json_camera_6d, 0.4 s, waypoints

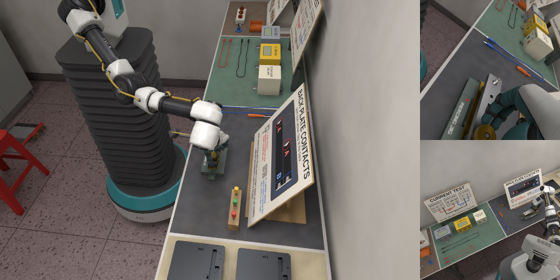R 7 51 1058, 5 70 71, 26 -70 66, 29, tips 15 26 124, 24 69 125, 7 69 125, -10 40 66, -21 39 60. Base. Camera 877, -5 -70 -71
{"arm": {"position": [0.007, 0.051, 1.058], "rotation": [-0.964, -0.153, 0.218, 0.261, -0.700, 0.664], "gripper": 0.029, "thumb": [0.015, 0.026, 0.124], "index": [0.024, 0.069, 0.125], "middle": [0.007, 0.069, 0.125], "ring": [-0.010, 0.040, 0.066], "little": [-0.021, 0.039, 0.060]}, "base": [0.000, 0.000, 0.000]}

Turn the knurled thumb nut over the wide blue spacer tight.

{"arm": {"position": [0.006, 0.051, 1.058], "rotation": [-0.774, -0.424, 0.471, 0.632, -0.571, 0.524], "gripper": 0.009, "thumb": [0.016, 0.037, 0.122], "index": [0.023, 0.064, 0.124], "middle": [0.006, 0.064, 0.124], "ring": [-0.010, 0.041, 0.064], "little": [-0.021, 0.039, 0.058]}, "base": [0.000, 0.000, 0.000]}
